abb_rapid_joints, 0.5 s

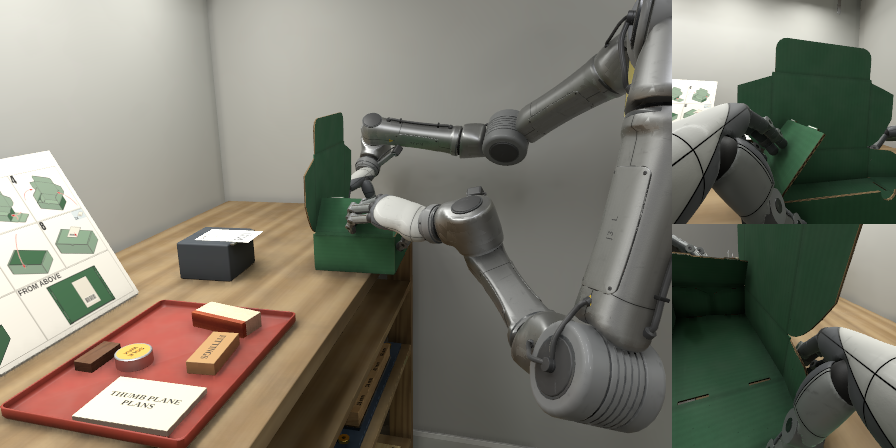R joints 45 31 -15 56 88 -88 -43, 683 -241 875, -35 32 -88, 50 86 12, 104, tips 9 -11 133, 25 115 134, 7 113 136, -11 113 131. L joints 7 24 -53 115 -49 -47 107, 529 13 937, 58 -56 -59, -81 -28 -52, 84, tips 10 0 134, 24 -100 135, 7 -100 136, -12 -95 132. Torso joints 778. Base. Camera 126 950 1226, 45 -85 -26, -89 -46 -4
T_ROB_R: MoveAbsJ [45.4,31.0,-15.4,56.1,88.1,-87.7,-42.6], vmax, fine, tool0;
T_ROB_R: g_MoveTo 103.7;
T_ROB_R: Set_thumb [8.7,-10.8,132.8];
T_ROB_R: Set_index [24.7,115.4,133.8];
T_ROB_R: Set_middle [6.6,112.9,135.6];
T_ROB_R: Set_ring [-11.4,113.2,131.3];
T_ROB_L: MoveAbsJ [6.6,23.6,-53.2,115.0,-48.7,-46.8,106.8], vmax, fine, tool0;
T_ROB_L: g_MoveTo 83.8;
T_ROB_L: Set_thumb [10.3,0.1,134.0];
T_ROB_L: Set_index [23.7,-100.1,135.4];
T_ROB_L: Set_middle [6.8,-99.8,135.7];
T_ROB_L: Set_ring [-11.6,-94.7,131.8];
Set_torso [778.4];
Set_base [0.0,0.0,0.0];

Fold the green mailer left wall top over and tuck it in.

T_ROB_R: MoveAbsJ [46.0,29.5,-14.0,50.1,90.8,-88.4,-50.9], vmax, fine, tool0;
T_ROB_R: g_MoveTo 93.0;
T_ROB_R: Set_thumb [12.7,14.0,137.5];
T_ROB_R: Set_index [28.8,107.8,136.8];
T_ROB_R: Set_middle [6.6,113.0,135.6];
T_ROB_R: Set_ring [-11.4,113.0,131.4];
T_ROB_L: MoveAbsJ [21.1,36.0,-61.3,118.3,-23.0,-42.6,96.1], vmax, fine, tool0;
T_ROB_L: g_MoveTo 81.5;
T_ROB_L: Set_thumb [10.6,-1.8,134.2];
T_ROB_L: Set_index [24.9,-98.5,135.7];
T_ROB_L: Set_middle [6.9,-99.6,135.7];
T_ROB_L: Set_ring [-11.6,-95.3,131.8];
Set_base [-0.2,0.1,0.0];
